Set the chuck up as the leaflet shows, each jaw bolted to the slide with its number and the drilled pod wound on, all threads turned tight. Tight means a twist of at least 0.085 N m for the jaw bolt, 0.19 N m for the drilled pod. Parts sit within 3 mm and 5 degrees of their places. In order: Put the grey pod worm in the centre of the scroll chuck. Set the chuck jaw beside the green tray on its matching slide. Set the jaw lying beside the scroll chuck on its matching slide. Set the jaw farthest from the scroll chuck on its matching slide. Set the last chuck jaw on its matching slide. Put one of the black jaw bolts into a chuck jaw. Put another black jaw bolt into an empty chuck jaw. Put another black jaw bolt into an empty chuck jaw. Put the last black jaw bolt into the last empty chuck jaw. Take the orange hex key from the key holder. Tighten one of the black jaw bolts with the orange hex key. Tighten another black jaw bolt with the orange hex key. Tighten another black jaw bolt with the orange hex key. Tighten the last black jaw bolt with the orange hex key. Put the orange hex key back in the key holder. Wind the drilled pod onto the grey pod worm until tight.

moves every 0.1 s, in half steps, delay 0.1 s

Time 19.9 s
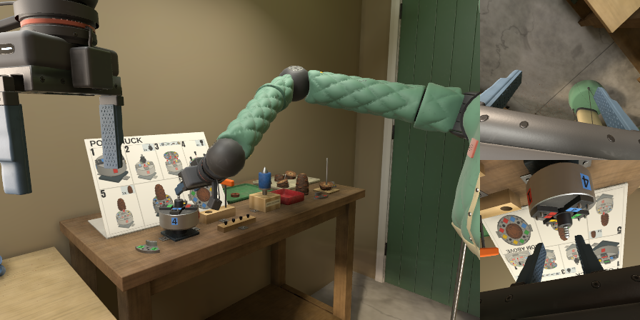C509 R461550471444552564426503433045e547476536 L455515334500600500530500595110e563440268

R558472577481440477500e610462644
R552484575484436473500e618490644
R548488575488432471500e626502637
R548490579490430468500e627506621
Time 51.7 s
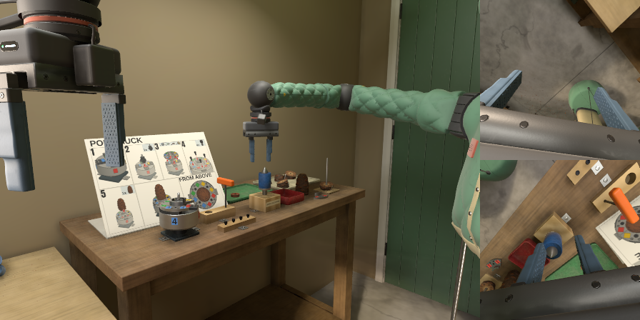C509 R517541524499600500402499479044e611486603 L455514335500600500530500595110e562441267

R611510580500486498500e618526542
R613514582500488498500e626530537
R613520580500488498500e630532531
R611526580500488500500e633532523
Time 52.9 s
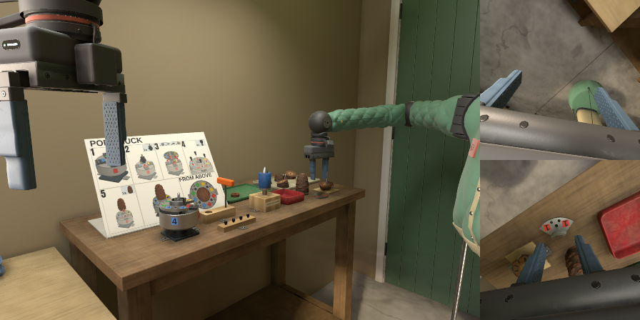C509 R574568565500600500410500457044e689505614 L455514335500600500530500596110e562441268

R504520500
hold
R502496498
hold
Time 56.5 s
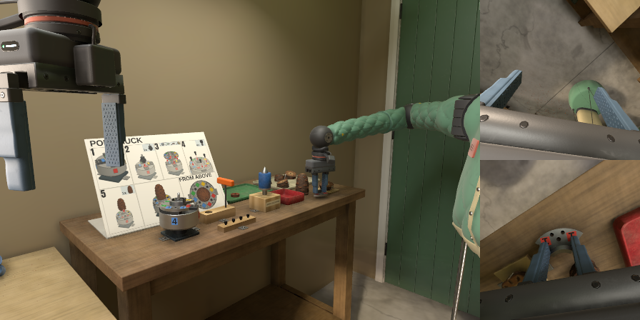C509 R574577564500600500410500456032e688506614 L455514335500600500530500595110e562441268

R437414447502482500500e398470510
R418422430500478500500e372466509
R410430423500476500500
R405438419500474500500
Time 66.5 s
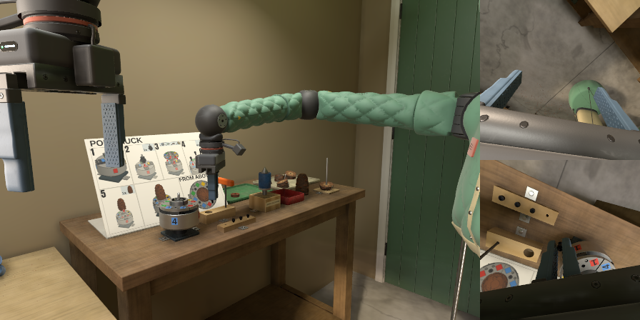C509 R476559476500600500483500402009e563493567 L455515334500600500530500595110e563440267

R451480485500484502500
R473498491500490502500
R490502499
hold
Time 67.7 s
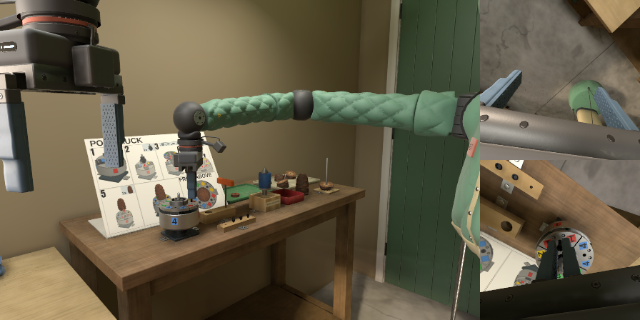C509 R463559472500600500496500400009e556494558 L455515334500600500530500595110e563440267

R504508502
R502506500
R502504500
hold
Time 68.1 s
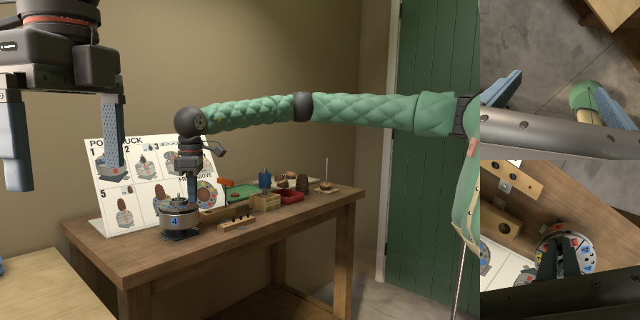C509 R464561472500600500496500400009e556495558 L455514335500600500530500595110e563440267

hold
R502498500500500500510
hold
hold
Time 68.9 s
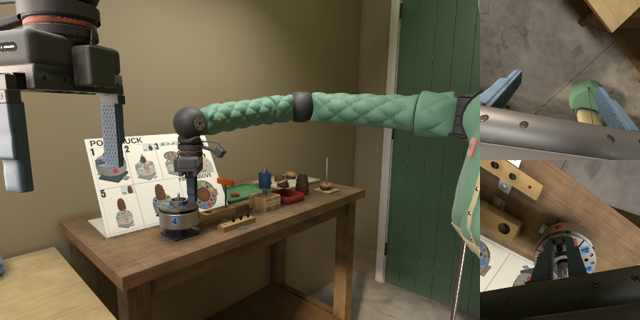C509 R464560472500600500496500400018e556494558 L455515334500600500530500595110e563440267

R551470525500540500500e524482529
R581490544500564500500
R599510553500578500500
R597534549500578500500
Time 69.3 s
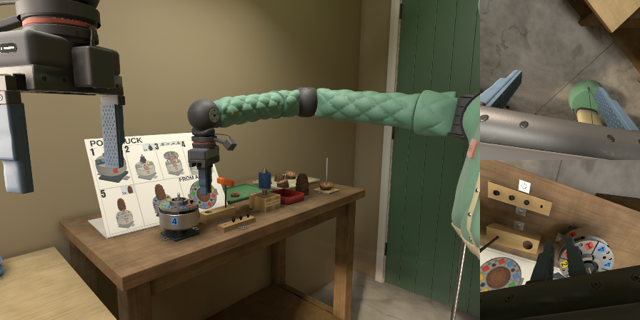C509 R475557477500600500465500406018e563491566 L455515334500600500530500595110e563441267

R587554543500570498500
R564560531500552498500
R535550516500528500500
R514530505500510500500
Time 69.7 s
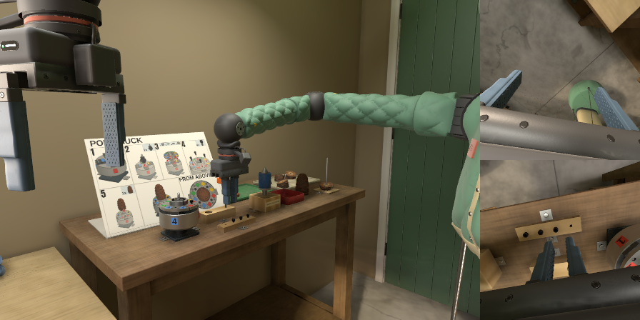C509 R490567485500600500429500430018e573495578 L455514334500600500530500596110e563441267

R508514504
hold
hold
hold
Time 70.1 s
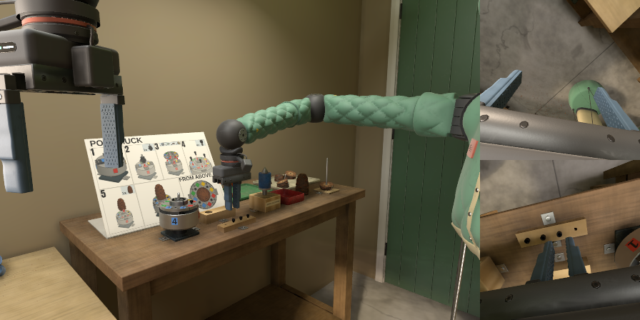C509 R491571485500600500427500432018e574497579 L455515334500600500530500595110e563441267

R502514502
R502530502
R502538502e490522493
R502532502e487516489
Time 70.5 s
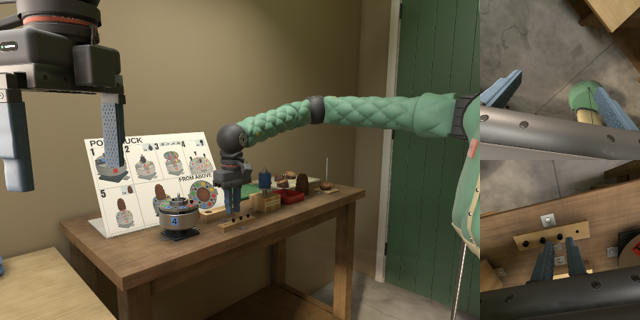C509 R491575485500600500427500432018e574499579 L455515334500600500530500595110e563441267

R502524500
R504518500
R502502500
hold
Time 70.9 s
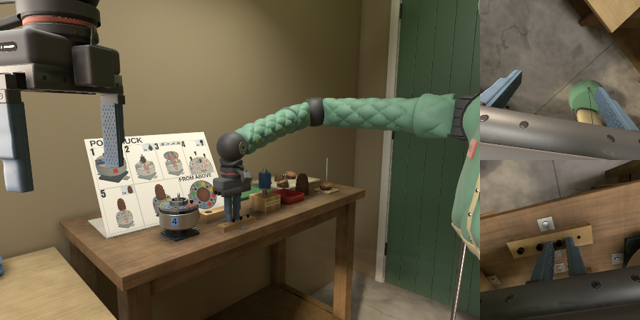C509 R491580485500600500427500432018e574501579 L455514334500600500530500595110e563441267

hold
hold
R502498502500500500481
hold
hold
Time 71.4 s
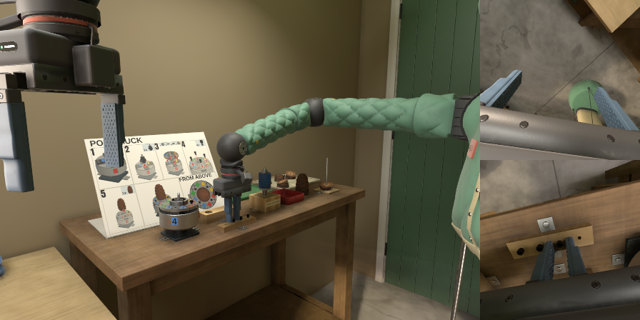C509 R491580485500600500427500432011e574501579 L455515334500600500530500595110e563441267

hold
R502488500
R502472502
R492450500500506500500
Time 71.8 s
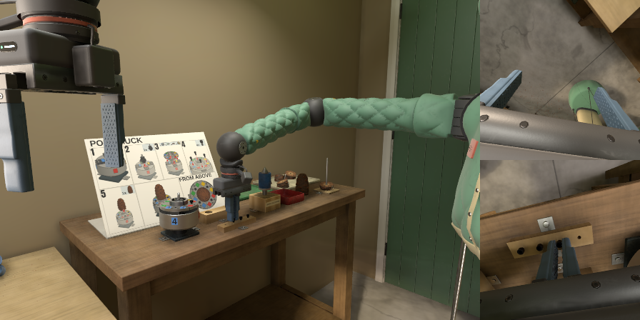C509 R491579485500600500427500432008e574500579 L455515334500600500530500595110e563441267

R476430499500518500500
R452420495500532500500
R427422492500546500500
R411434491500554500500
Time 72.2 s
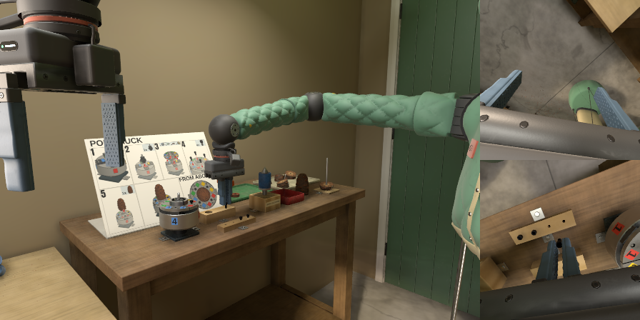C509 R484565485500600500417500444008e572495577 L455514334500600500530500595110e563441267

R403440491500560500500e444474433
R403450493500560500500
R409462493500558502500
R426478494500548502500
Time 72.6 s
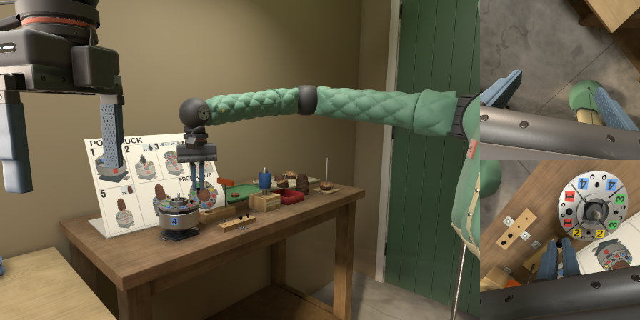C509 R464555483501600500401501483008e562489565 L455515334500600500530500595110e563441267

R452494497500532502500
R476504499500518502500
R492504500
hold
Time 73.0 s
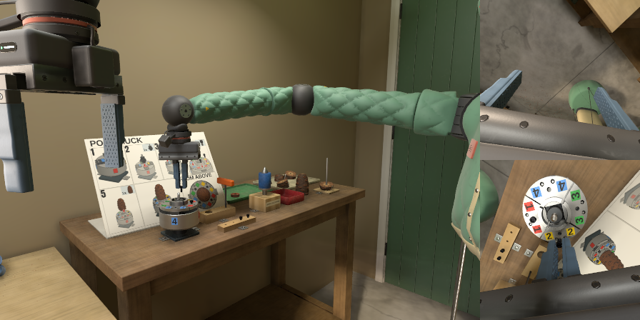C509 R454554482500600500400500504008e557489558 L455515335500600500530500595110e563441267

hold
hold
R502510502
R504520502
R504524502
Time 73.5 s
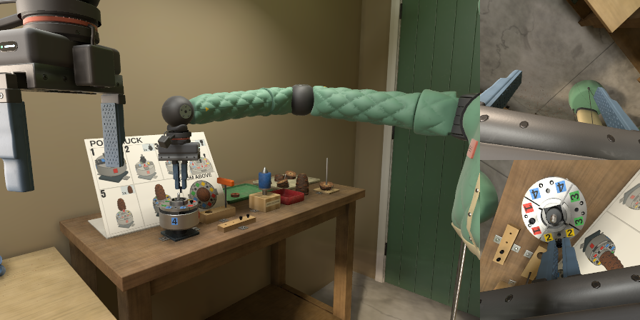C509 R454555482500600500400500504008e556489557 L455514334500600500530500595110e563441267

R504520502
R504516502
R504512500
R504508500
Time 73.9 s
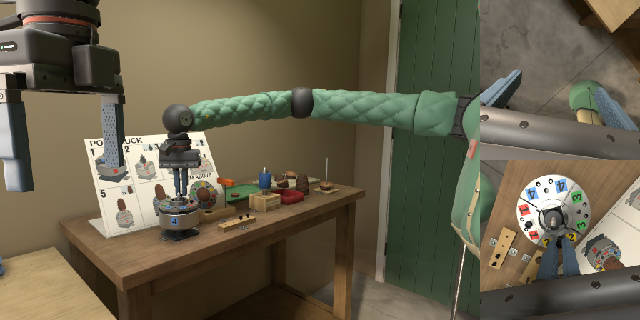C509 R454560482500600500400500504008e556492558 L455515334500600500530500595110e563441267

R502508500
R502504502
hold
hold
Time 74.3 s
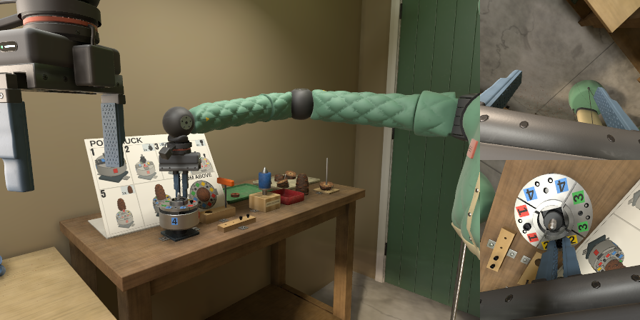C509 R454561482500600500400500504009e556493557 L455514334500600500530500595110e563441267

R502500502500500500510
hold
hold
hold
hold
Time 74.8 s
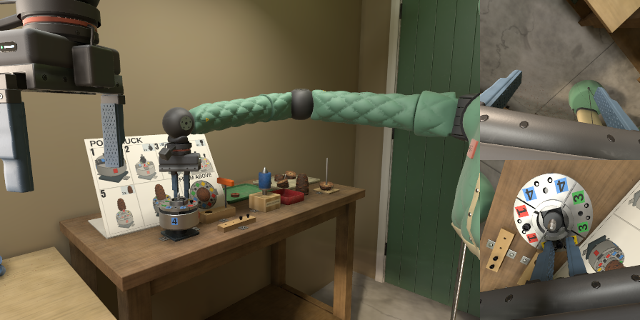C509 R454562482500600500400500504019e556493557 L455515334500600500530500595110e563441267

hold
R504486500
R504472500
R522464505500496500500
R557468511500490500500
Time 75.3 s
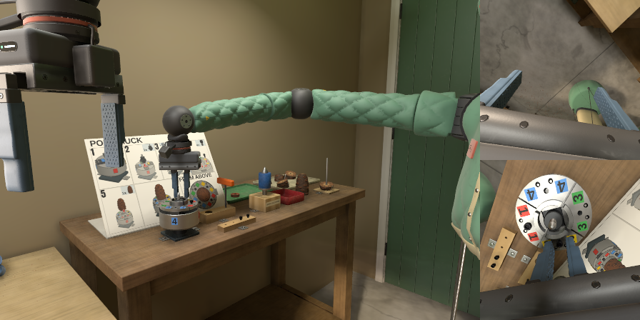C509 R454560482500600500400500504019e556492557 L455514334500600500530500595110e563441267

R589482519500484500500
R611496524500482500500
R619512523500480500500
R617526522500480500500e551510557
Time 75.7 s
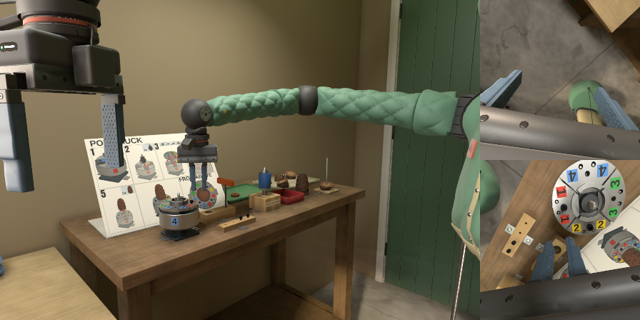C509 R469556485500600500400500494019e565489569 L455514335500600500530500595110e563441267

R609538520500480500500
R597548517500482498500
R573550514500486498500
R545544510
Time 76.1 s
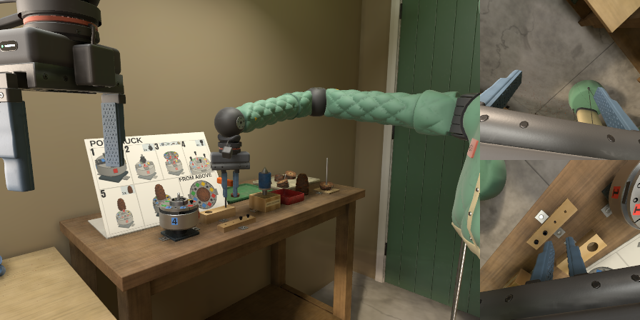C509 R493565489500600500402500479019e578493582 L455514334500600500530500596110e563441267

R520530505
hold
R504500500
hold
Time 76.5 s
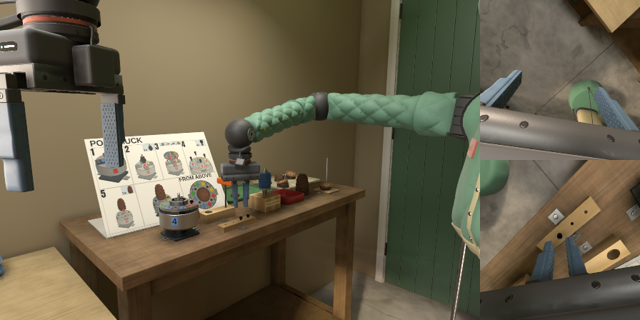C509 R497570490500600500402500478019e580495584 L455515334500600500530500595110e562441267

hold
hold
R502514502500498500500
R502532500
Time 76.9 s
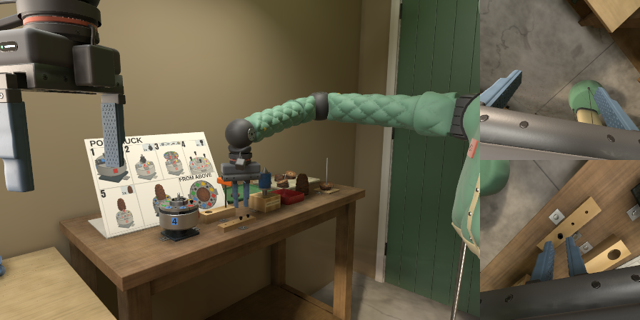C509 R497570490500600500402500478019e580495584 L455514334500600500530500595110e563441267

R504538500
R502532500
R502522502
R502516500
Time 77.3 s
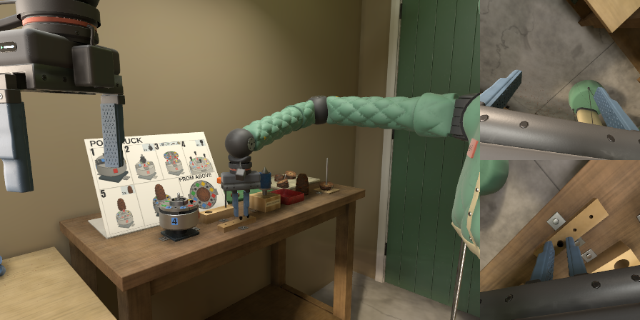C509 R497578489500600500403500477019e579499583 L455515334500600500530500595110e563441267

hold
hold
R502498502
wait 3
R504496502500500500481
hold
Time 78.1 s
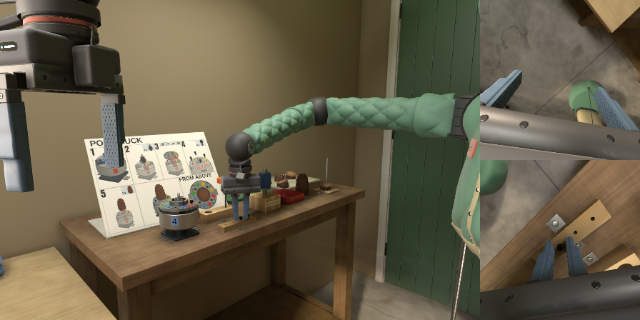C509 R497580489500600500403500477019e579500583 L455514334500600500530500595110e563441267

hold
R502498500
hold
hold
R502490502
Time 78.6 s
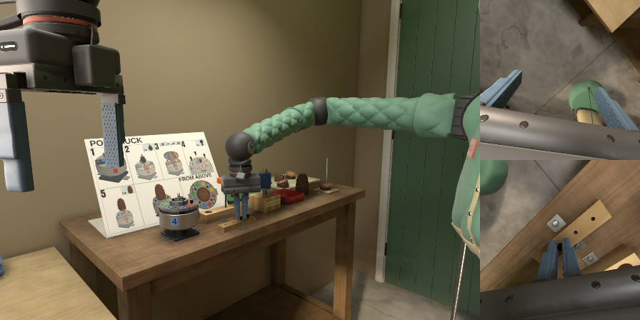C509 R497580489500600500403500477009e578500583 L455514334500600500530500595110e563441267

R502474502e496488496
R490454493498502500500
R467438480498506500500
R444432465500510500500
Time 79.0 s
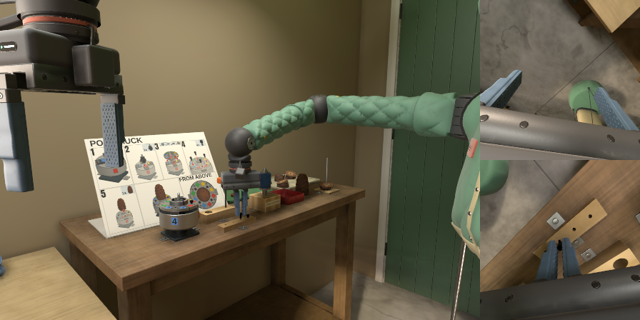C509 R495574488500600500402500478009e577496581 L455514334500600500530500595110e563441267

R429432456500512500500
R419436448500514500500
R413438447500516502500
R415444447500516502500
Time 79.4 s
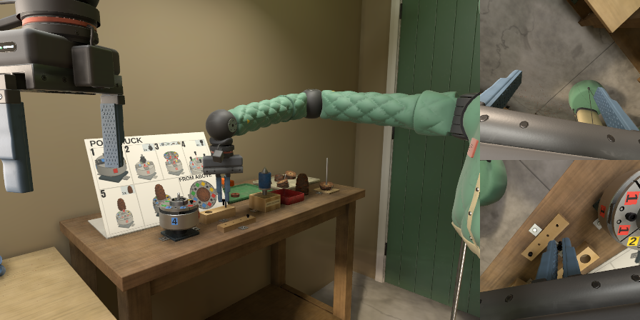C509 R482562480501600500401501486009e568492572 L455515334500600500530500595110e562441267

R413450445500516502500e433482410
R413458445500516502500
R417472446500516502500
R434492460500512502500
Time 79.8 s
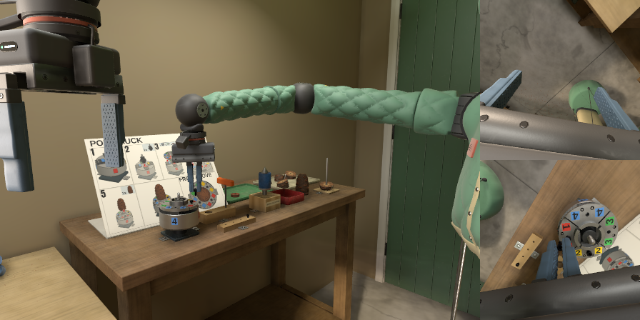C509 R464552469501600500400501497009e556487556 L455514335500600500530500595110e563440267

R461512478500508502500
R484516493
R498508498
hold
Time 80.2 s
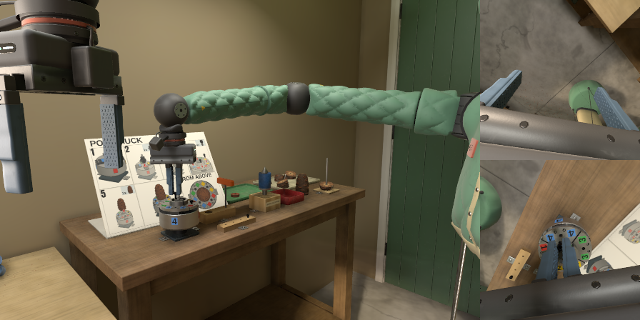C509 R453554463500600500400500504009e550488546 L455515334500600500530500595110e563440267

hold
hold
R502510502
R502522502
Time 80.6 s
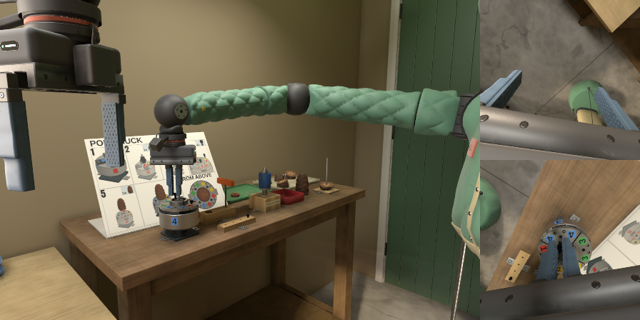C509 R453554462500600500400500504009e549488546 L455514334500600500530500595110e563440267

R502526502
R502520502
R504514502
R504510500
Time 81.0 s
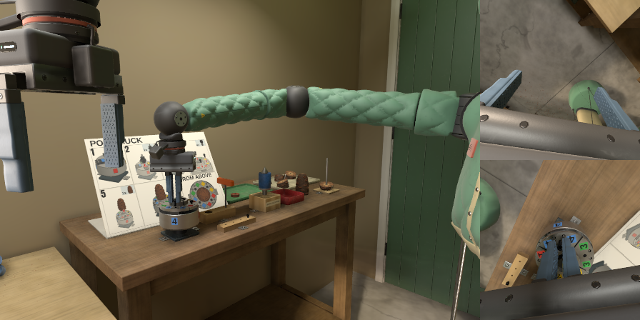C509 R453559462500600500400500504009e549491546 L455515334500600500530500595110e563440267

R502508500
R502508502
hold
hold
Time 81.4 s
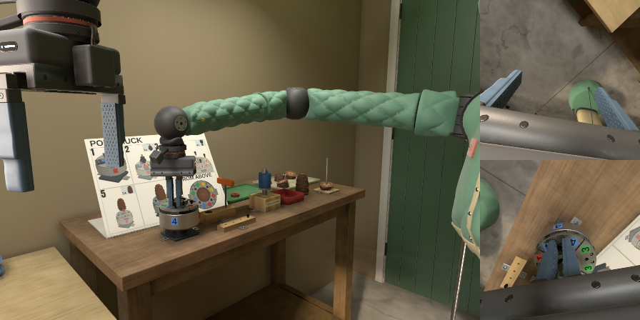C509 R453561462500600500400500504009e549492546 L455514334500600500530500595110e563440267

R502502500500500500510
hold
hold
hold
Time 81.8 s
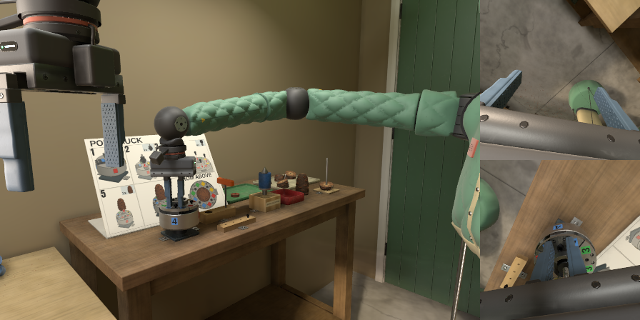C509 R453562462500600500400500504019e549492546 L455515334500600500530500595110e563440267

R504488502
R504472502
R515452509500496500500
R535434524500486500500
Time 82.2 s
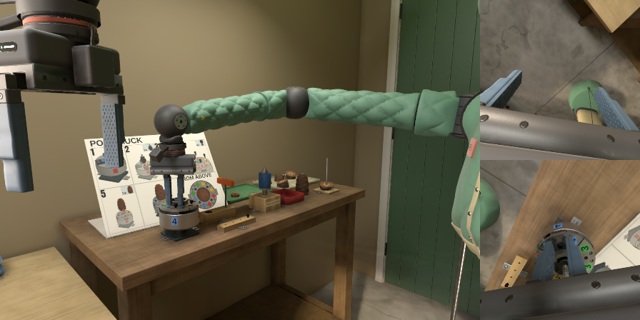C509 R453559462500600500400500503019e549492546 L455514334500600500530500595110e563440267

R565440547500472500500
R594466565500456500500
R612498578500448500500
R619520582500446498500
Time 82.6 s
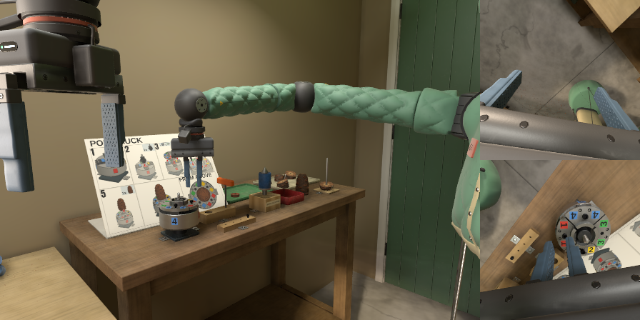C509 R468550472499600500402499480019e557486558 L455514335500600500530500595110e563440267

R617538580500446498500e575526590
R610550574500448498500e575530582
R604560570500452498500e574536576
R585562557500462498500e559538557
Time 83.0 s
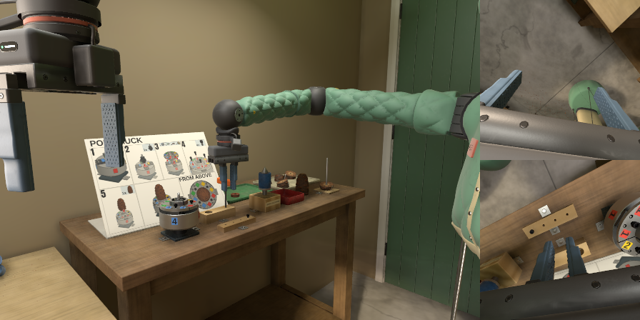C509 R491558488499600500416500446019e575490579 L455514334500600500530500596110e563440267

R562558543500472498500
R537546524500484500500
R517530511500494500500
hold
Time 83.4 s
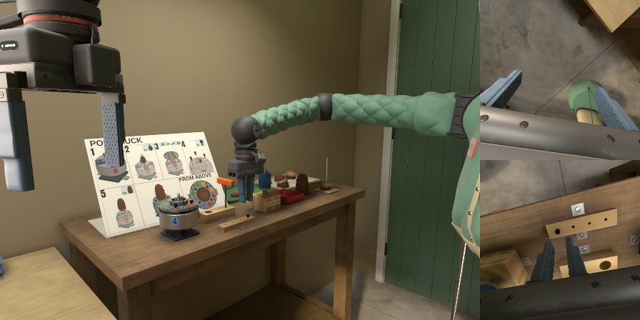C509 R502569496500600500427500432019e585496588 L455514334500600500530500596110e563441267

hold
R502496500500500500500
hold
R504506502
R504524502
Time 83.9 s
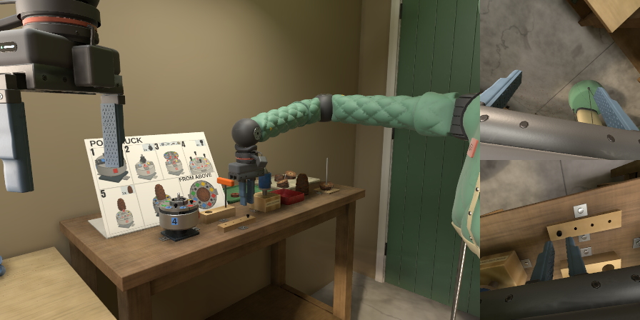C509 R502570496500600500427500432019e586497589 L455514334500600500530500595110e562441267

R502536502
R502536502
R502528502
R504520500
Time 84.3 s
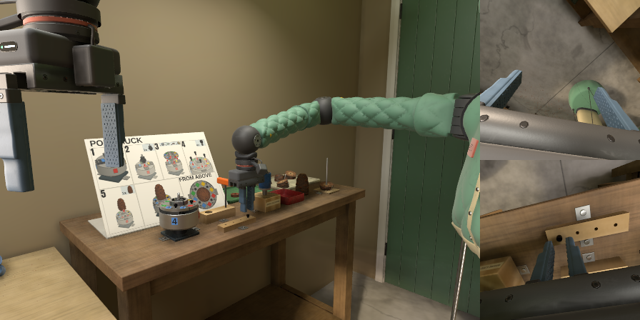C509 R502577496500600500427500432019e585500589 L455515334500600500530500595110e562441267

R504510500
hold
hold
hold
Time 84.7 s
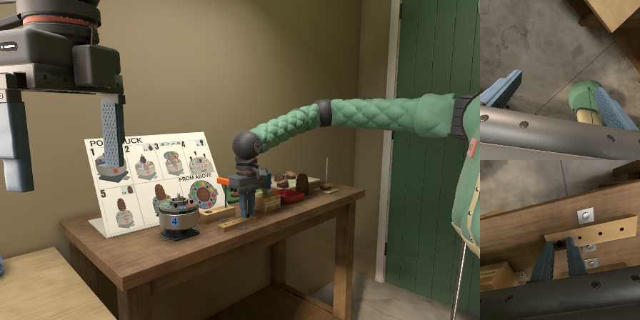C509 R502580496500600500427500432019e585502589 L455514334500600500530500595110e563441267

R502496502500498500481
hold
hold
R502502500
R502490500
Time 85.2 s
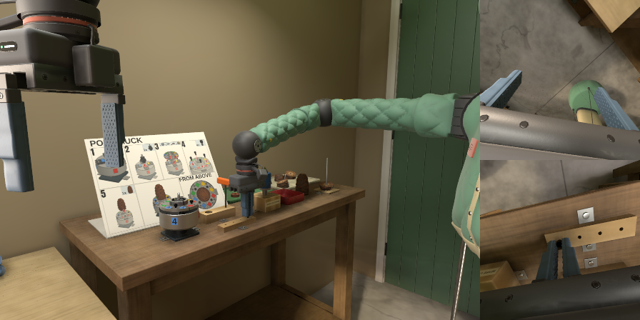C509 R502580496500600500427500431008e585502589 L455514334500600500530500595110e562441267

R502474500
R492452496500496500500e487476489
R473432489500490500500
R449422479500480500500
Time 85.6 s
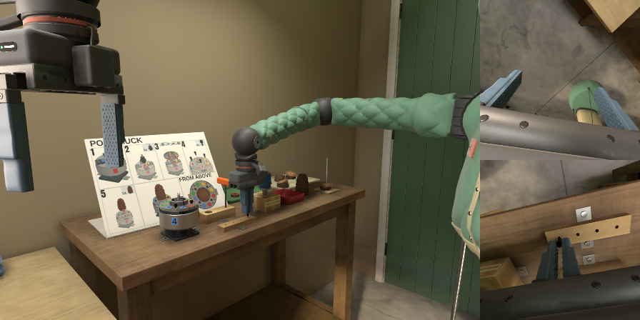C509 R501575495500600500428500431008e585499588 L455514335500600500530500595110e563441267

R422420470500470500500
R404424463500462500500
R400434459500460502500
R396440458498458502500
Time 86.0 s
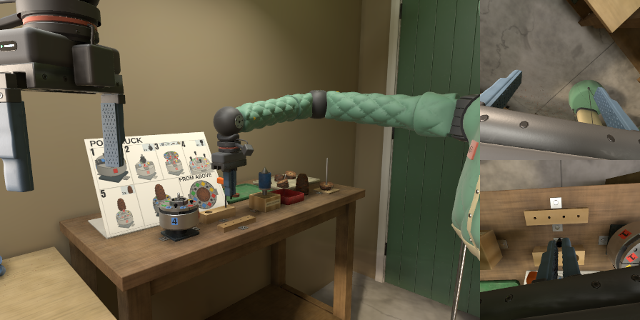C509 R484558488501600500446501416008e571491576 L455515334500600500530500595110e563441268

R393446456500458502500
R389454456500456502500e418490400
R387466452500454502500
R398488460500458502500
